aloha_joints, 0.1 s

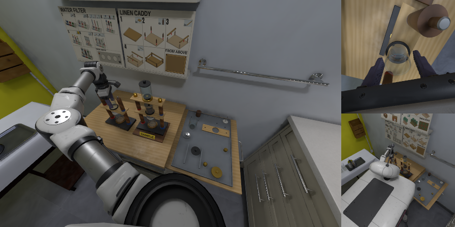R joints -66 99 97 55 78 89 85, 764 416 193, 1 -1 -100, -96 -29 0, 62. Torso joints 682. Base. Head 4 47. Camera 249 6 673, 68 5 -73, 7 -100 0
[-1.154, 1.727, 1.695, 0.963, 1.364, 1.553, 1.475, 0.56, 0.682, 0.000, 0.000, 0.000, 0.071, 0.820]

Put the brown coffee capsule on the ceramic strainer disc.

[-1.152, 1.742, 1.688, 0.956, 1.356, 1.569, 1.478, 0.56, 0.682, 0.000, 0.000, 0.000, 0.069, 0.819]
